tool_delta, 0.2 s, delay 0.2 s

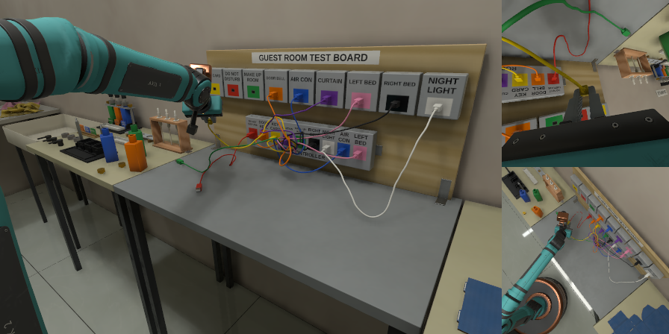R -145 242 981, 6 58 81, -100 0 7, 14. Camera 446, -2 39 92, 100 5 0

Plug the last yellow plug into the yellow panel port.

R490502495508500494486
